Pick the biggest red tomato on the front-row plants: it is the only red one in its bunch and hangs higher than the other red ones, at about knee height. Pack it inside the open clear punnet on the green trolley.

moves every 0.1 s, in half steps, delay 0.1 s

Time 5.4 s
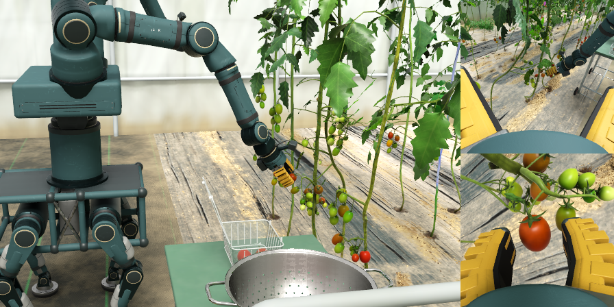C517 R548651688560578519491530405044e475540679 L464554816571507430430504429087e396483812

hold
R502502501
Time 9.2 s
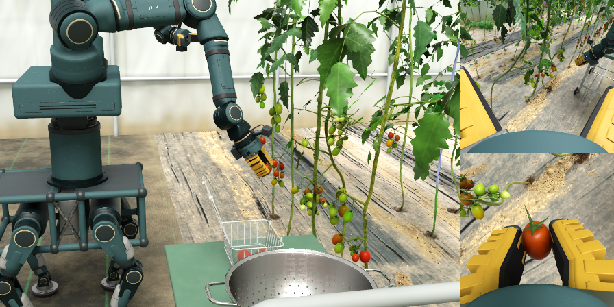C517 R526632650558581496471516406022e473518684 L464554816571507430430504429087e396483812

R482472394487518503500e501504498
R478476390487520504500e506508488
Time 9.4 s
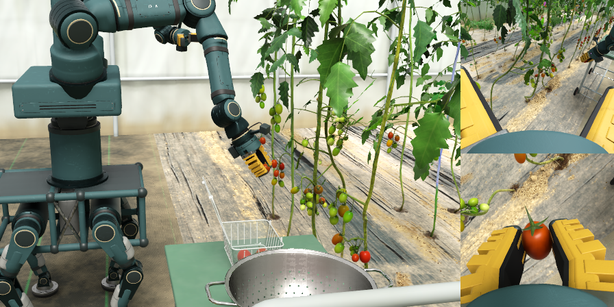C517 R523628639556582488464512408022e473518685 L464554816571507430430504429087e396483812

R478478390487520504500
R481478392487520503500
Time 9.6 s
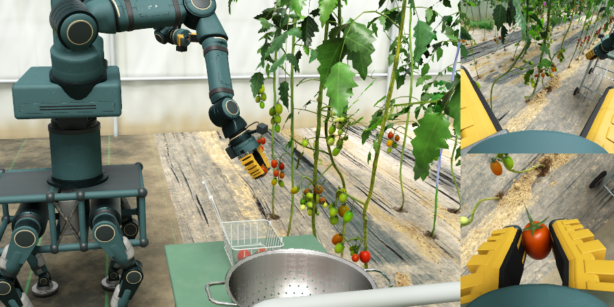C517 R521626627554582480457507410022e474519684 L464554816571507430430504429087e396483812

R480484395490524502500e513510471
R481484401492528503500e512508468
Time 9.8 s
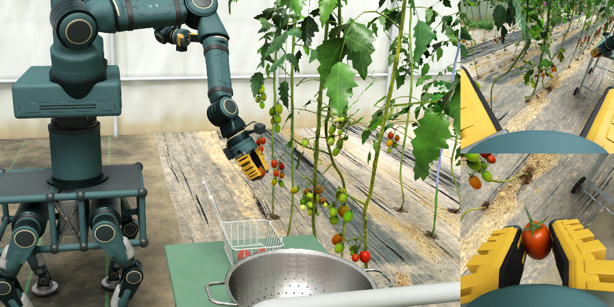C517 R519624615552581473450503413022e475518680 L464554816571507430430504429087e396483812

R481488405496532503500e513508466
R482490403500538500500e515500454
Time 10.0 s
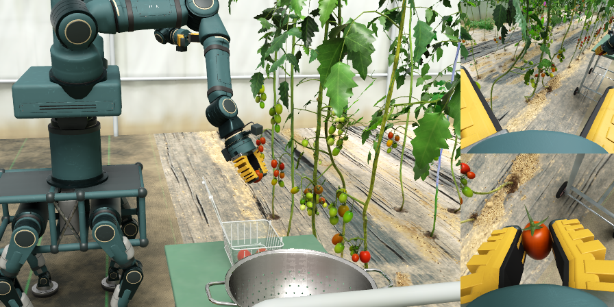C517 R516622605548581466442500419022e476519677 L464554816571507430430504429087e396483812

R483490406500538500500e516488438
R482492408502538501500e515492431
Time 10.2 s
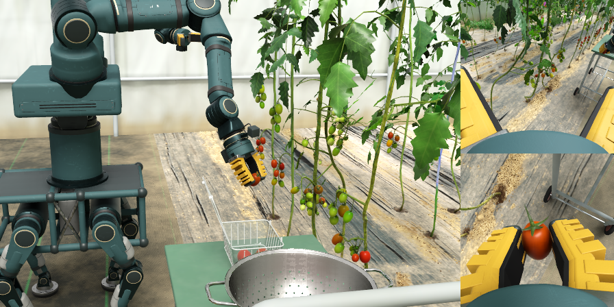C517 R514621595542581460430501428022e478520671 L464554816571507430430504429087e396482812

R481490405502538501500e512488428
R482494408502538501500
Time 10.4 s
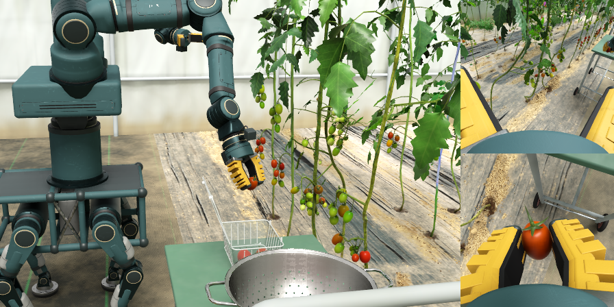C517 R512620585536582455421501439022e480518664 L464554816571507430430504429087e396483812

R482494408500538500500
R482494408500538500500
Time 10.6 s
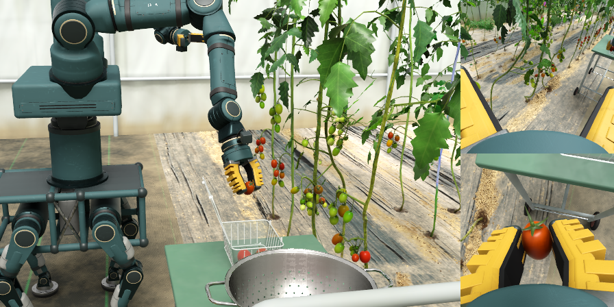C517 R510620575529582451413501450022e480517655 L464554816571507430430504429087e396483812

R481494409502538501500
R484494413501536503500
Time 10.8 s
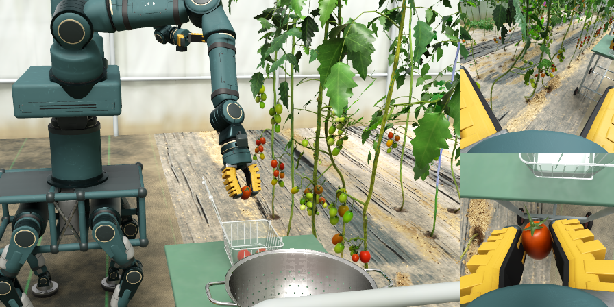C517 R508619565522582447407501463022e480515645 L464554816571507430430504429087e396483812

R486496430500528500500
R492498455500518500500
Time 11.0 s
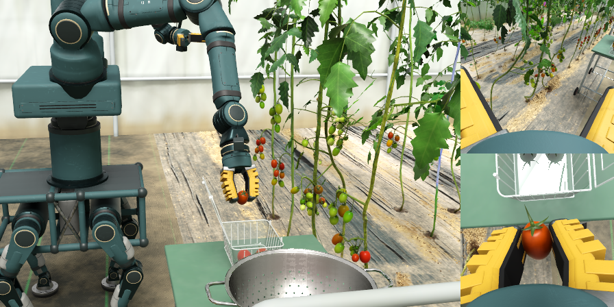C517 R506619556514582445403500475022e479512633 L464554816571507430430504429087e396483812

R496500478
hold
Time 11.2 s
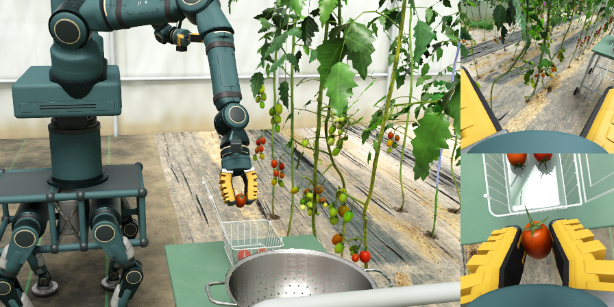C517 R505619552511582444402500481022e477512627 L464554816571507430430504429087e396483812

R500500500500500500500
hold
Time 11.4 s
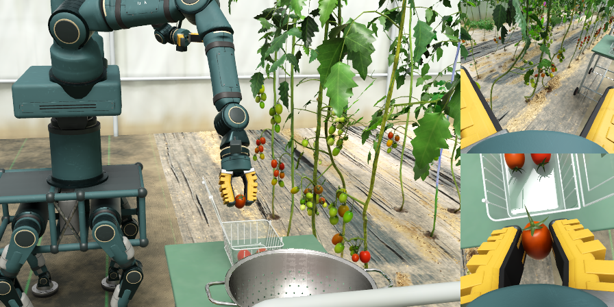C517 R505619552511582444402500481022e477512625 L464554816571507430430504429087e396483812

R501500498
R506508483504500500500
R511516465508500502500
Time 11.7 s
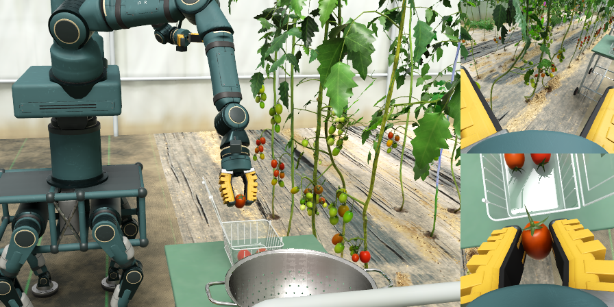C517 R505619552511582444402500481022e477512625 L464554816571507430430504429087e396483812

R513524448512500504500
R517530441513500502500
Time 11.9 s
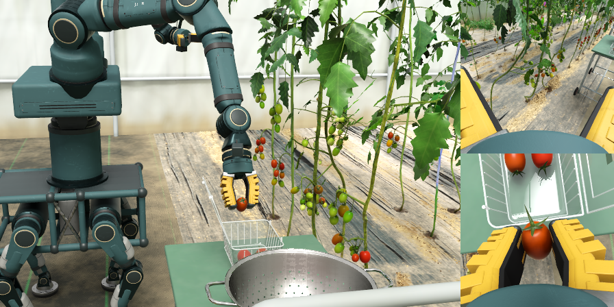C517 R506620548510584447402500481022e475512618 L464554816571507430430504429087e396483812

R516540443511500501500
R513552453507498499490
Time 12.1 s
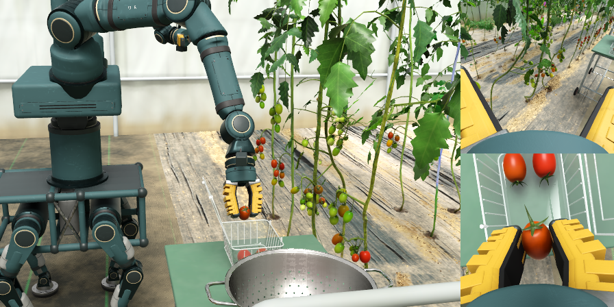C517 R508623542509586450402500481023e470514606 L464554816571507430430504429087e396483812

R507556468504498500491
R506542485
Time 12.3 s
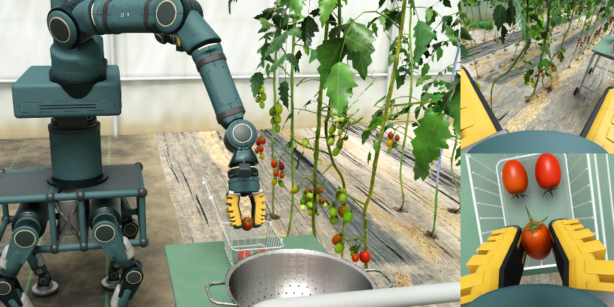C517 R509628537509588453402500481022e466521598 L464554816571507430430504429087e396483812

R503532495
R502524496500500500516
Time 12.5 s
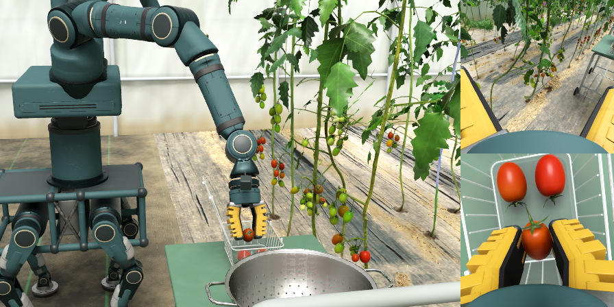C517 R510633535509588454402500481022e465526595 L464554816571507430430504429087e396483812

R499514497
hold
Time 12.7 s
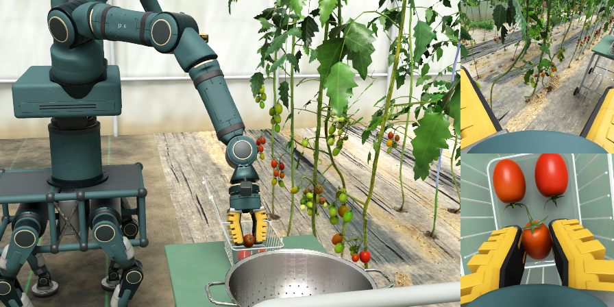C517 R510636534509588454402500481021e464529595 L464554816571507430430504429087e396483812

hold
hold
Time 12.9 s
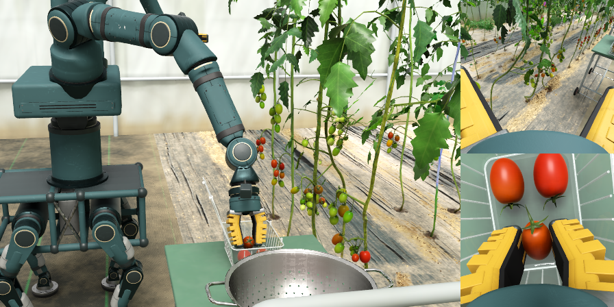C517 R510636534509588454402500481027e464530595 L464554816571507430430504429087e396483812

hold
hold
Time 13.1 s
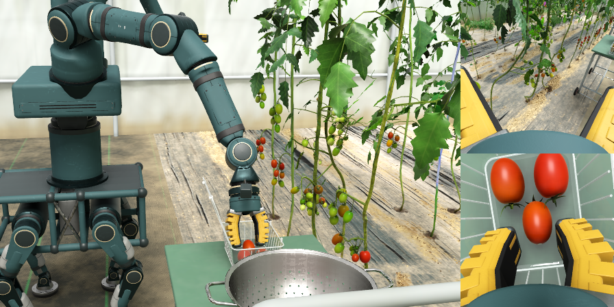C517 R510636534509588454402500481035e464530595 L464554816571507430430504429087e396483812

hold
hold
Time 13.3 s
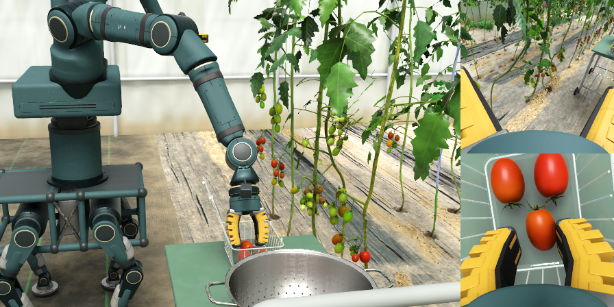C517 R510636534509588454402500481035e464530595 L464554816571507430430504429087e396483812

R500484504
R498466508
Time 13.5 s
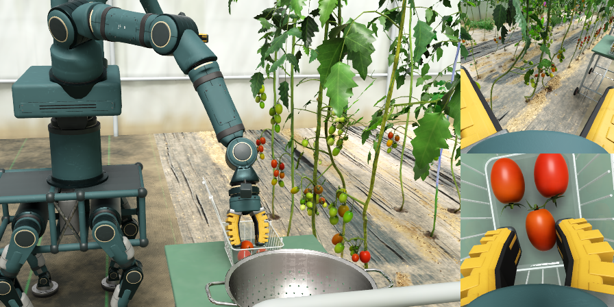C517 R510636534509588454402500481035e464530595 L464554816571507430430504429087e396483812

R499442511
R497426514
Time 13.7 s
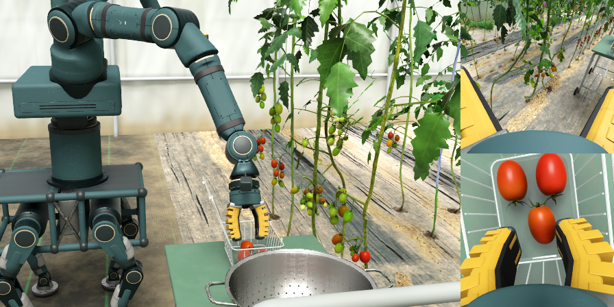C517 R510631535509588454402500481035e465526596 L464554816571507430430504429087e396483812

R500418527498500499500
R500420540
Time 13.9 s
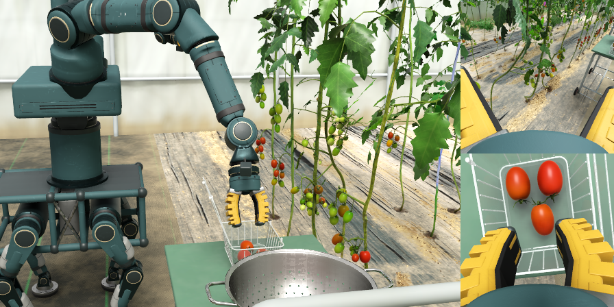C517 R510623537509588453402500481035e465518597 L464554816571507430430504429087e396483812

R503424555496500500500
R505436565494502499538e522432581
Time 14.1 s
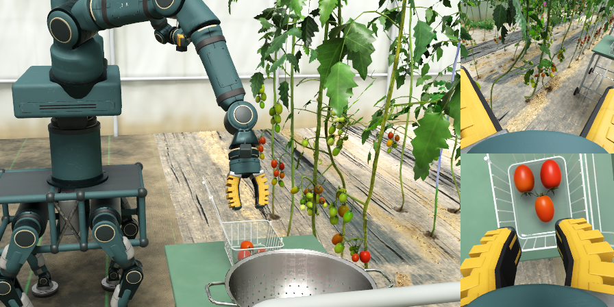C517 R510614542510587453402500480035e466509601 L464554816571507430430504429087e396483812

R506448571494502499500e523448586
R506460564496502500540
